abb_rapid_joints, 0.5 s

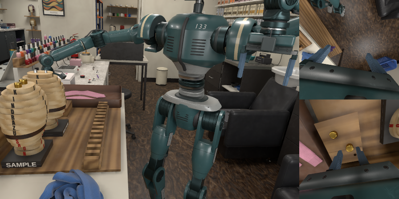R joints 43 79 -64 61 92 -68 29, 365 -643 899, 0 0 -100, 75 66 0, 42. L joints 10 114 8 130 -60 88 -141, 291 336 1191, 0 0 -100, 0 100 0, 110. Torso joints 494. Base. Camera 992 407 1324, -79 -51 -34, -56 82 6
T_ROB_R: MoveAbsJ [42.6,78.6,-63.5,61.1,92.5,-68.2,28.8], vmax, fine, tool0;
T_ROB_R: g_MoveTo 41.9;
T_ROB_L: MoveAbsJ [9.7,113.8,8.2,129.9,-60.4,88.3,-140.9], vmax, fine, tool0;
T_ROB_L: g_MoveTo 110.0;
Set_torso [494.1];
Set_base [0.0,0.0,0.0];

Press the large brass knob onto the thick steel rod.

T_ROB_R: MoveAbsJ [40.9,76.9,-64.0,59.6,92.7,-65.8,28.5], vmax, fine, tool0;
Set_base [0.1,0.2,0.0];
